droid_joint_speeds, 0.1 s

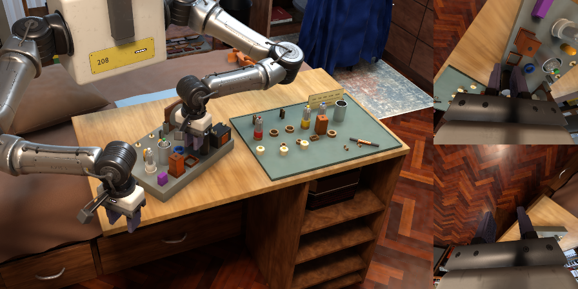R joints 75 40 -75 90 78 -95 108, 579 -236 979, 0 0 -100, -87 -49 0, 42. L joints 71 32 -87 126 73 -93 30, 366 79 935, 0 0 -100, -90 -44 0, 21. Torso joints 346. Base. Camera 1344 -492 1829, -65 43 -62, 54 84 1

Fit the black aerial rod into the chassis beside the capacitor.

[0.00, 0.01, 0.00, 0.01, 0.00, 0.00, 0.00, 0.55, -0.07, 0.53, 0.08, -0.17, -0.03, 0.14, -0.04, 0.78, -0.001, 0.000, 0.000, 0.00]
